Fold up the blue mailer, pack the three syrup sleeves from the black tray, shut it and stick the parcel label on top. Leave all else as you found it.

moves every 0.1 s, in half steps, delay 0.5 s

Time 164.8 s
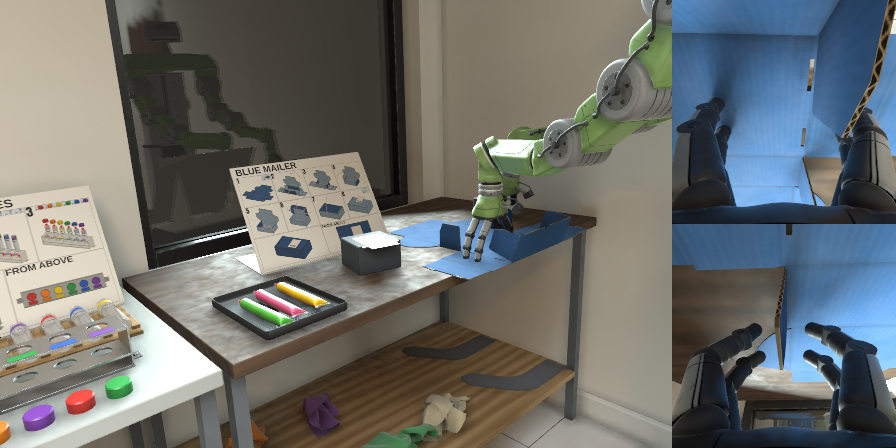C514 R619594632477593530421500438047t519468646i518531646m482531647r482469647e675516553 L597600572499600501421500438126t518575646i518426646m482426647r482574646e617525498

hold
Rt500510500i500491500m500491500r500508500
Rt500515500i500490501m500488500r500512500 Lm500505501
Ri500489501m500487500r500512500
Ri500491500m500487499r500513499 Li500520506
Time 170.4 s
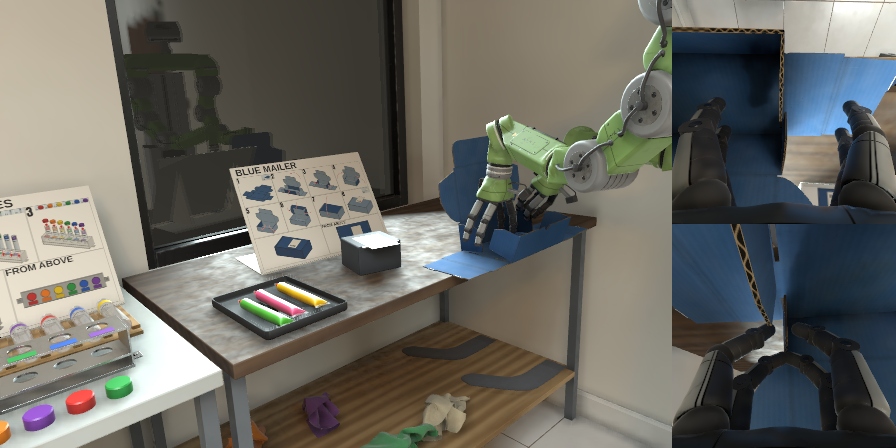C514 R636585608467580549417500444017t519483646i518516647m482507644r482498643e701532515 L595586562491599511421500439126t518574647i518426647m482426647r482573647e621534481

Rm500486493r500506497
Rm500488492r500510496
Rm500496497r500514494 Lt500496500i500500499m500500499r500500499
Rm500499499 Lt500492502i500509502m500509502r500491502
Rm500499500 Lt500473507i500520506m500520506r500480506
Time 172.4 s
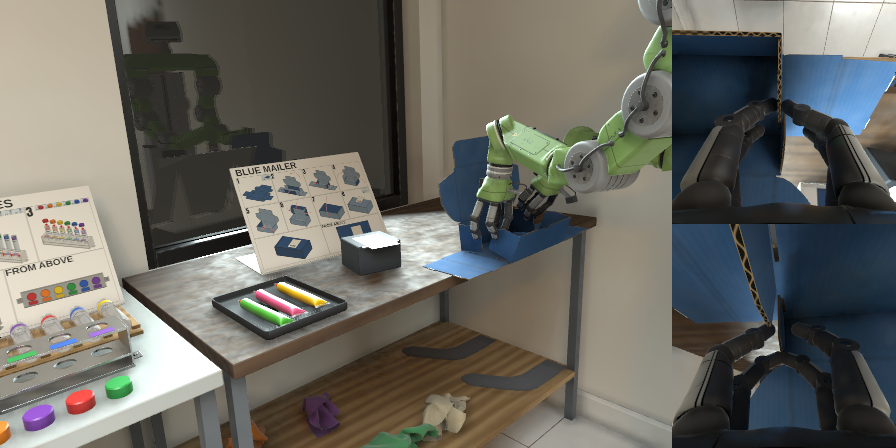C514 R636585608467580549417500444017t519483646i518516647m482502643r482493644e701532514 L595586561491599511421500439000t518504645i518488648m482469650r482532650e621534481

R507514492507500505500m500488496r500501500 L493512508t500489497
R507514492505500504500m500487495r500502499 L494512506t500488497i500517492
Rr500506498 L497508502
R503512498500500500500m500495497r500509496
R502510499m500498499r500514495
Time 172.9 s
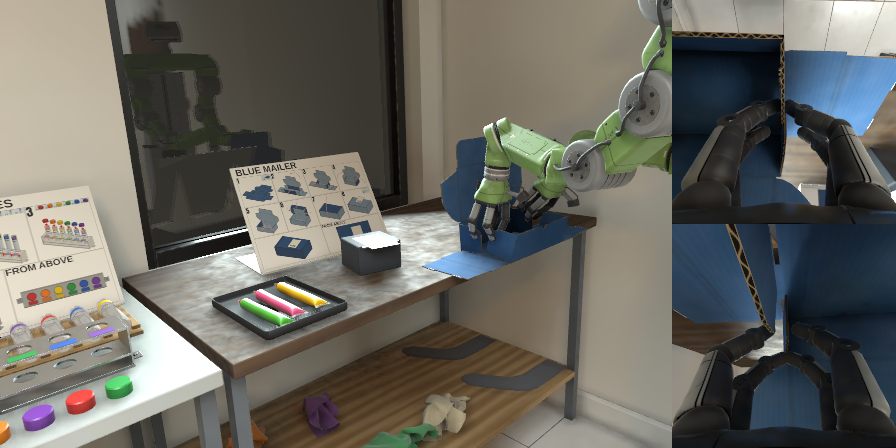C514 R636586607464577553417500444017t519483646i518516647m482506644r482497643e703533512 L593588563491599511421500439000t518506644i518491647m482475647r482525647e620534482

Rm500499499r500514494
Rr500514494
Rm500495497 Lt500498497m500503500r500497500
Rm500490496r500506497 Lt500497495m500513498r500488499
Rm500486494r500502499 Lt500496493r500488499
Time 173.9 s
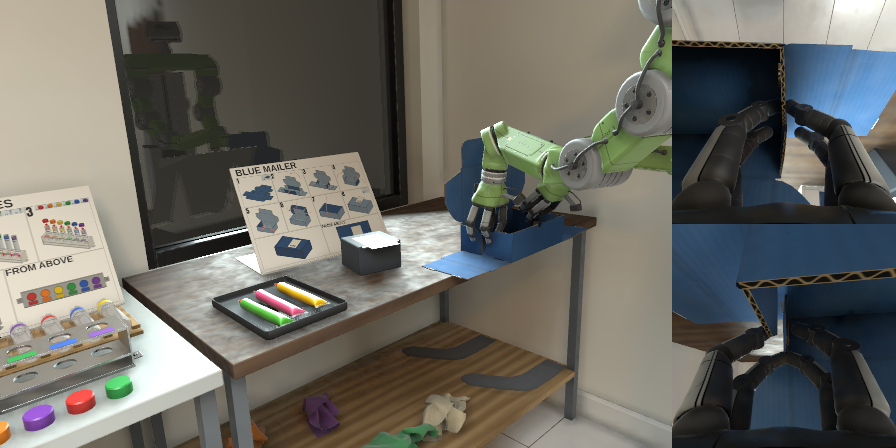C514 R637586606461574556417499444017t519483646i518516647m482507644r482497643e705534509 L592590564491599511421500439000t518507645i518493646m482482646r482518646e619533484

Rm500499500r500514494
Rm500498499r500514494
Rm500494497r500511495
Rm500490495r500504498
Rm500486494r500501499
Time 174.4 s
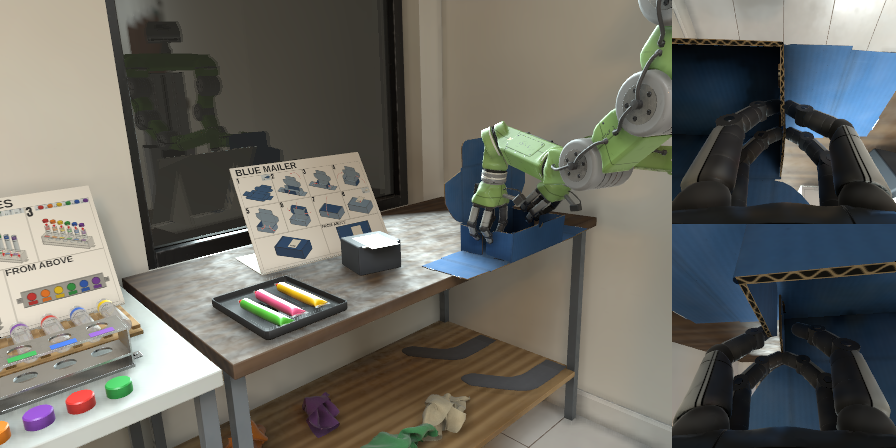C514 R637586606461574556417499444017t519483646i518516647m482503643r482494644e705534509 L592590564491599511421500439000t518505643i518491646m482493645r482508645e619533484

Rm500485493r500500499
Rm500486494r500502499
R500504500495500496500m500494497r500503499
R499492503488498491500m500502500r500502500
R498476504481494488500t500499500i500501500m500506500r500500499
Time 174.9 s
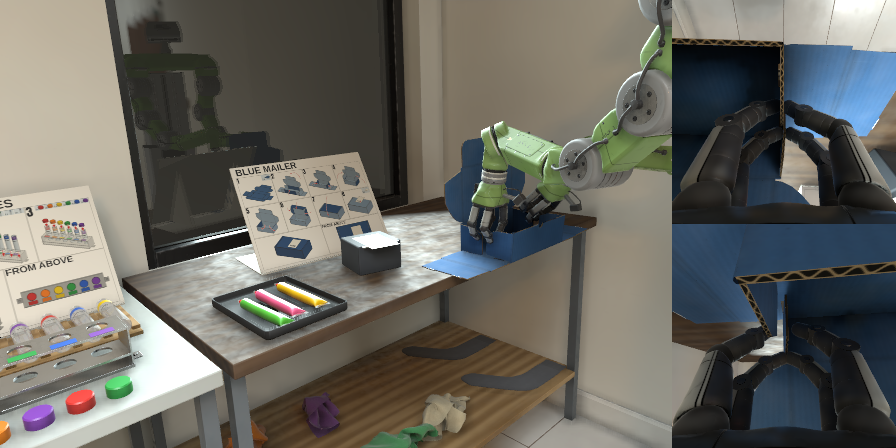C514 R637586606461574556417499444017t519483646i518516647m482506644r482497643e705534509 L592590564491599511421500439000t518505643i518491646m482493645r482508645e619533484

R501458502474492487500t500493501i500507501m500508498r500497497
R509448495471490489500t500484501i500516501m500510493r500493492
R518446492466488489500t500482498i500519498m500512491r500489490
R534456494465488490500t500486496i500516496m500515492r500485492
R559474503466490494500t500492494i500509494m500517495r500483495
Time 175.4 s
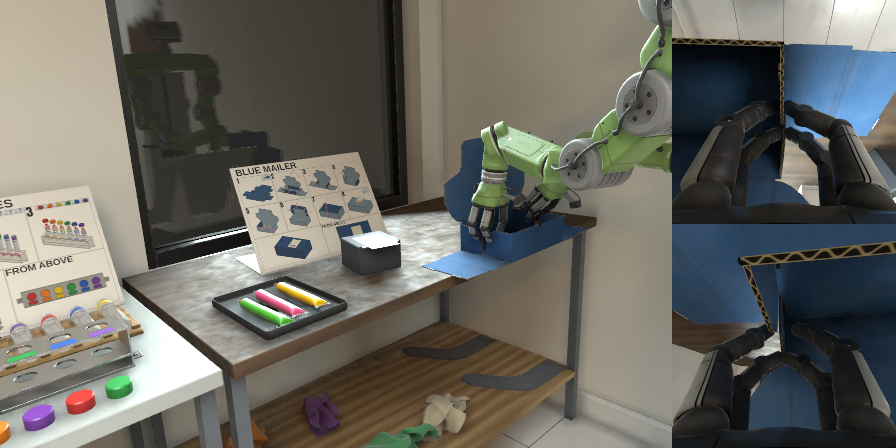C514 R637586606464578551418500443017t519483646i518516647m482503643r482493645e704534511 L592590564491599511421500439000t518505643i518491646m482493645r482508645e619533484

R581498509467492496500t500497494i500504493m500517497r500483497
R593512513470494496500t500500494i500501493m500511498r500489498
R594516515473496497500t500502495i500499494
R594518515473498497500t500503494i500498494
R591522514473496497500t500503494i500497494r500500499
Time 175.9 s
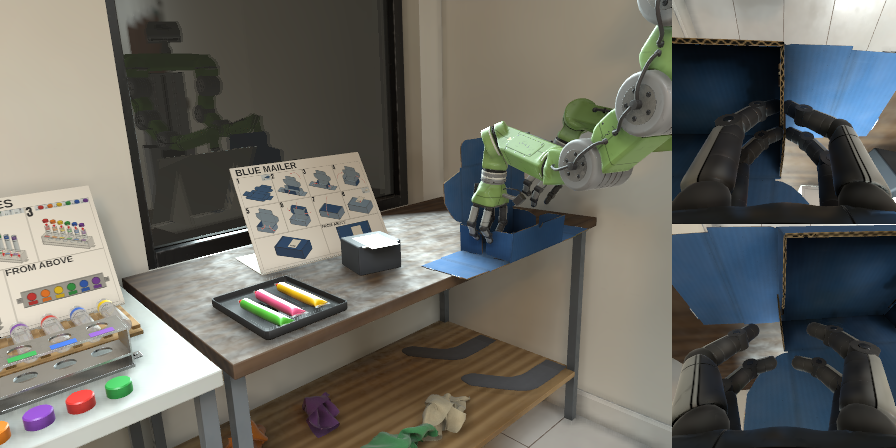C514 R642574605468591525423490437055t519464644i518535645m482519633r482481634e699525521 L592590565491599511421500439000t518505643i518491646m482493645r482508645e619533484

R590532515474496499500t500504495i500496495m500499500
R583548519477496504500
R564574523481498511500
R542588522484498516500
R520582511487498514500
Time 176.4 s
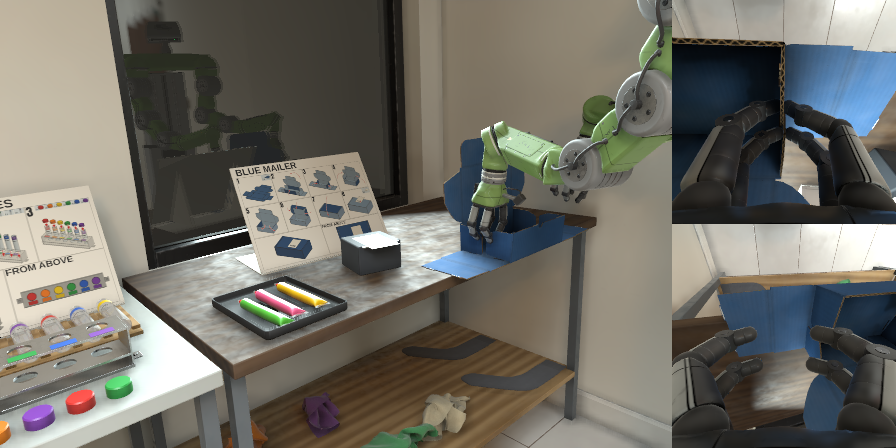C514 R666578608469595499426475438053t519465635i518535635m482532631r482468631e702520532 L592590565491599511421500439000t518505643i518491646m482493645r482508645e619533484

R505560501493500508500
R498530497498500504500
hold
hold
hold
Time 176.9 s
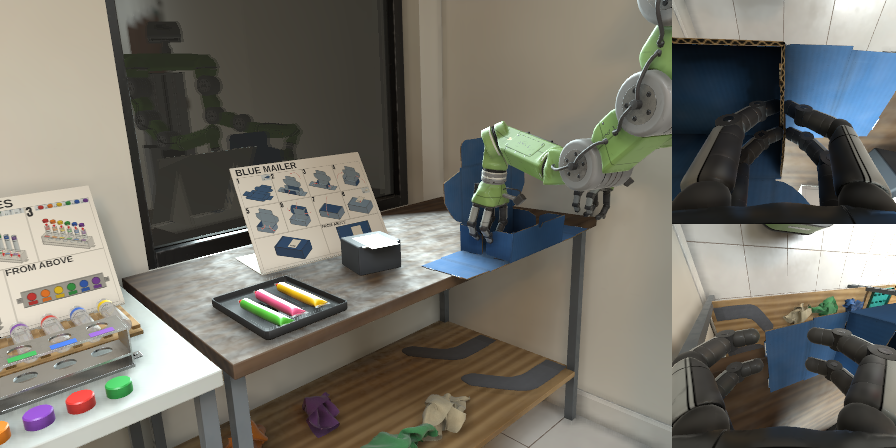C514 R682595613461590479431456442047t519469631i518531631m482531631r482468631e707520550 L592590565491599511421500439000t518505643i518491646m482493645r482508645e620533483

hold
hold
R500496496
R501494495
hold
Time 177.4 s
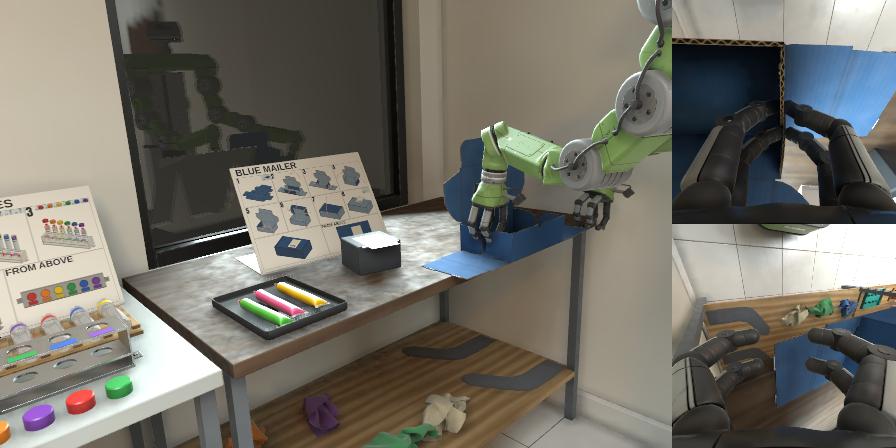C514 R682601613458588477433453443047t519469631i518531631m482531631r482468631e709521555 L592590565491599511421500439000t518505643i518491646m482493645r482508645e620533483

hold
hold
R496520498500502500500
R490538494
R477532483
R466510473
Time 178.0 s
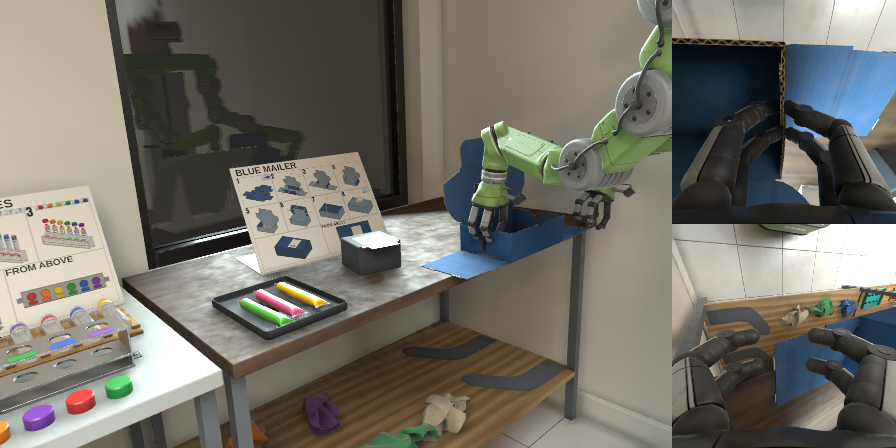C514 R682600613458588477433453443047t519469631i518531631m482531631r482468631e709521554 L592590565491599511421500439000t518505643i518491646m482493645r482508645e620533483

R460498467
R460492467
R473464476
R483432487
R488414491
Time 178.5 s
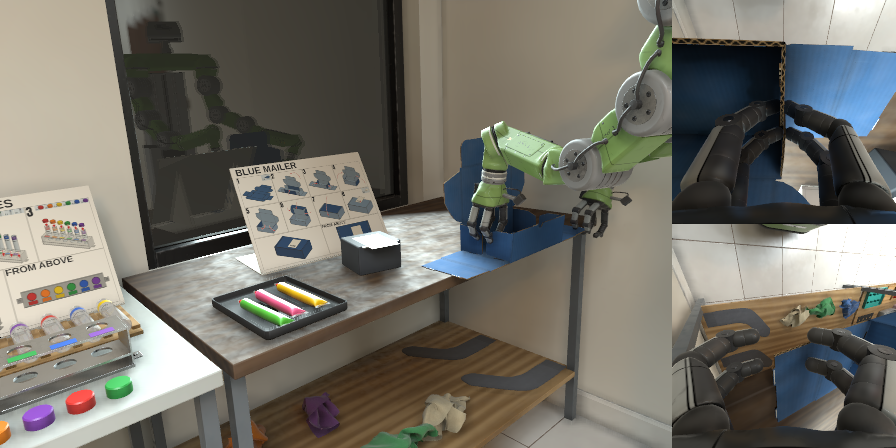C514 R679606611458588477432453443047t519469631i518531631m482531631r482468631e708523554 L592590565491599511421500439000t518505643i518491646m482493645r482508645e619533483

R483414487r500501500
R475418480
R466424473t500500499
R459430468r500502500
R452434465
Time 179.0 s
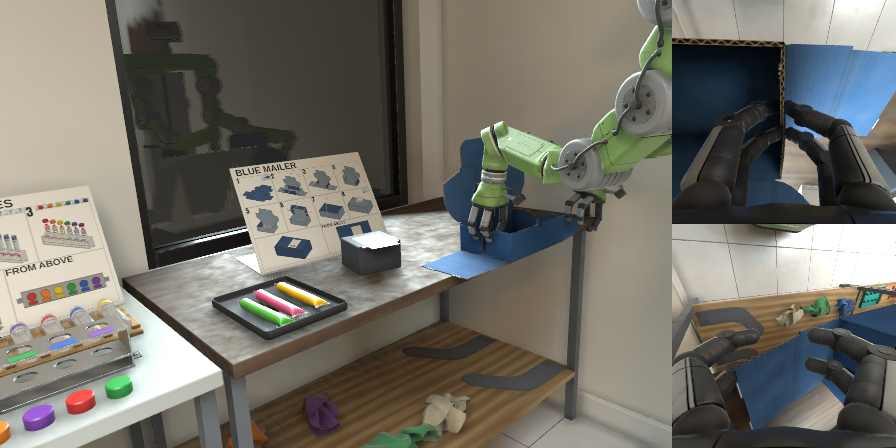C514 R672597606459588478432454443047t519469631i518531631m482531631r482468631e705523546 L592590565491599511421500439000t518505643i518491646m482493645r482508645e620533483

R450442462
R449450460r500503500
R446462457r500504499
R442476455e488506475 Le499498503
R441494453e490518474
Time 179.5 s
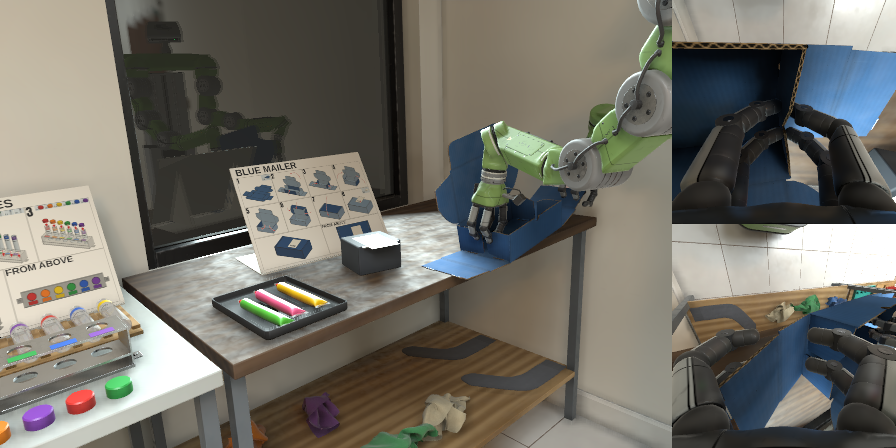C514 R664577600459588478432454443047t519469630i518531631m482531631r482467631e703517539 L592590564491599511421500439000t518505644i518491646m482493645r482508645e619533484

R441508453e491522475 Le499500503
R442520455
R446532457
R452546461502500499500
R458550467505500497500 L500500500500500500500
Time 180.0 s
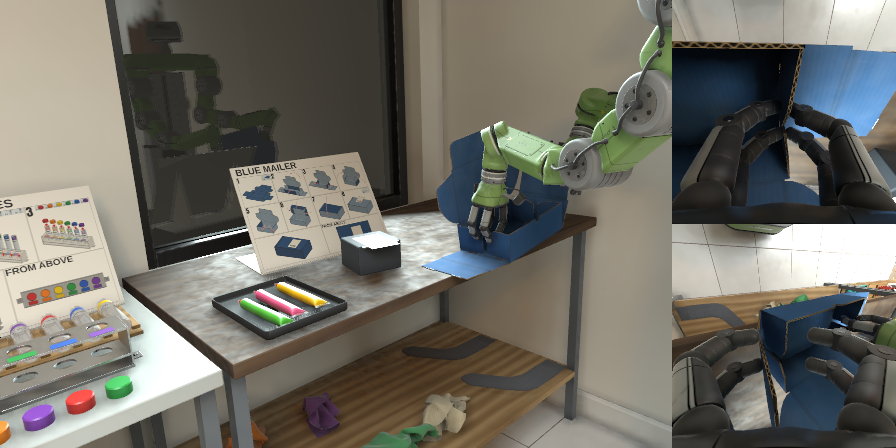C514 R650568590459588478432454443047t519469630i518531631m482531631r482469631e700514531 L592590565491599511421500439000t518505643i518491646m482493645r482508645e619533484

R474536478r500505500 Lm500507497r500490496
R490516490502500499500 Lm500504498r500494498
Lr500495498
Rr500504502 Lm500503498
Li500512495r500496498
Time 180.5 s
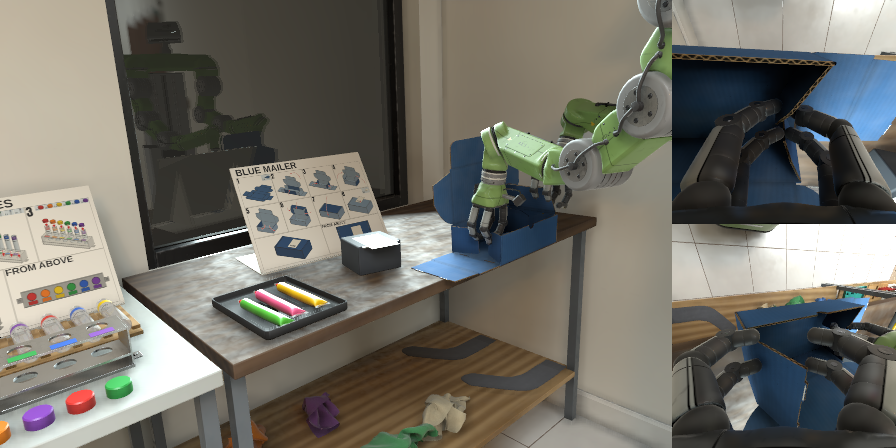C514 R637576579460589478431455443047t519469630i518531631m482531631r482467630e698519525 L592590564491599510421499439000t517506644i518491646m482494644r482507645e619533483

R500504496t500499501i500502501m500501501r500502504
R507478508499500498500t500495507i500508509m500508510r500495513
R515440526500500493500t500490514i500509514m500512516r500491520
R523418544505500488500t500486514i500515513m500517514r500480518
R531416554509502483500t500484509i500517508m500517507r500479510e484462537 L503498501
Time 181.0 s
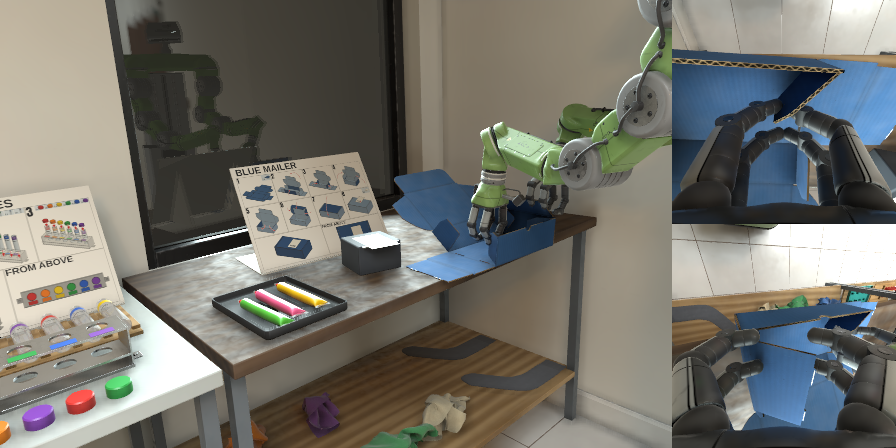C514 R634578578461590481431457442047t519469630i518531631m482532631r482469629e698521523 L592590564491599510421499439000t517506644i518491646m482494644r482506645e619533484

R543428563512502481500t500483503i500517503m500514501r500481502e486470540
R552446571512502481500t500487500r500484498e488476544
R560468576512502484500t500490500r500494497e494478545
R564484579511500487500t500498500i500501500r500499497
R568500579508500491500r500505498 Lm500504499
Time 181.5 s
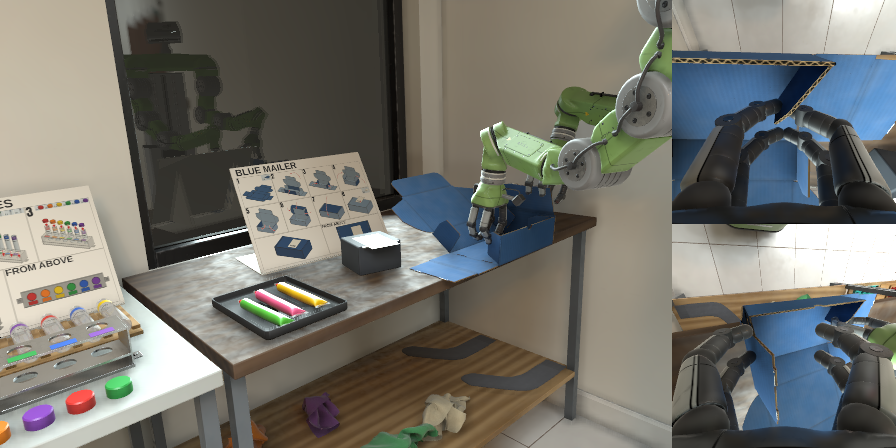C514 R638566585466593483428463442073t519456645i518545645m482548647r482452649e696516527 L592590564491599510421499439000t517506644i518490646m482493644r482506644e619533484

R567514577
R567524577500500500500 Li500511495
R566530575499500503500
R563540570497500506500
R557554564494500510500 Li500510495
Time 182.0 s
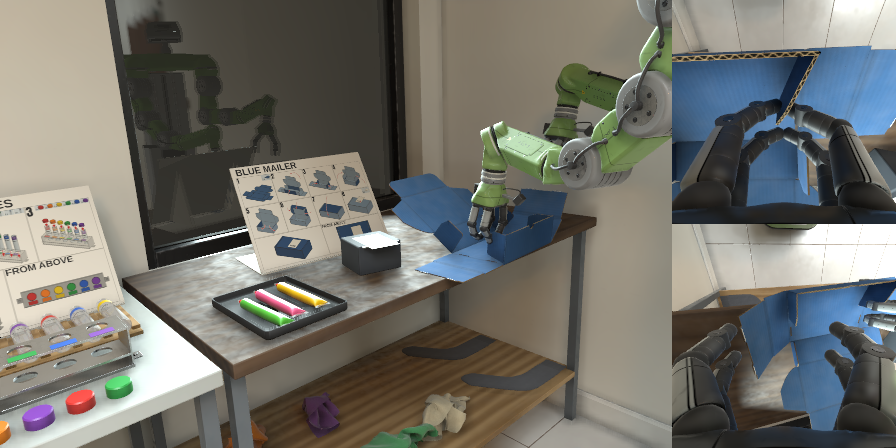C514 R652557604479598492423479439103t519440647i518559647m482559647r482438648e694510537 L592590564491599511421500439000t518505643i518490646m482493644r482506644e619533484

R542562545493500511500
R521566520494500510500
R505550504498500508500
R498528497
R498508497
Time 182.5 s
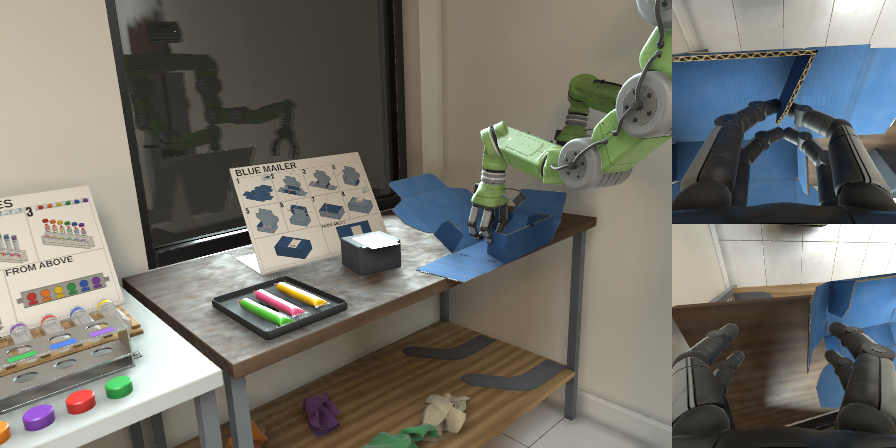C514 R669565624477597490424475440101t519442647i518559647m482559646r482441647e698509553 L592590565491599511421500439000t518504643i518490646m482493645r482506644e619533484

R500504496
R501500497500500500500
hold
R499498498m500499500
R454496492499494503500t500504500i500496500m500495500r500504500
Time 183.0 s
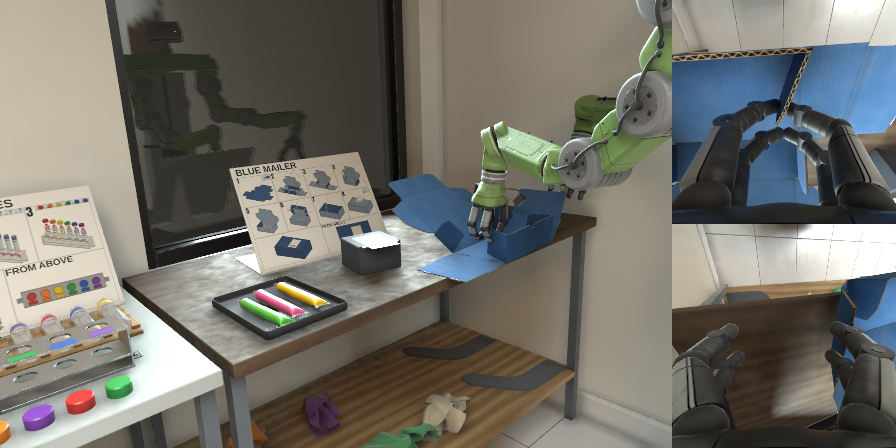C514 R673577629470594485426467441101t519442647i518559647m482559646r482441647e701511561 L592590565491599511421500439000t518504643i518489646m482493645r482506644e620533484

R395492482496484505500
R380488467496484505500t500504500i500496500m500495500
R409486453496492505500t500503500i500496500m500495500r500504500
R435488443i500496500m500495500r500504500
R444486442498500504500t500502500i500496500m500494500r500504500
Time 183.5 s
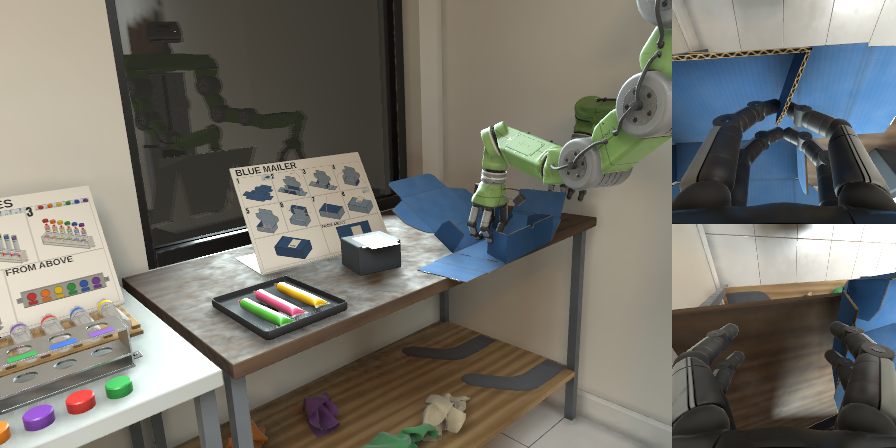C514 R672578629470594485426467441101t519442647i518558647m482558646r482441647e701512561 L592590565491599511421499439000t518504643i518489646m482493645r482506644e619533484

R441492442497500506500t500503500i500496500m500494500r500504500
R438500444496500505500i500496500m500495500r500504500
R441512446t500503500i500495500m500495498r500504500
R447520452500500500500t500503500i500495498m500495496r500504500
R459530461503500498500t500504500i500495494m500494494r500504500
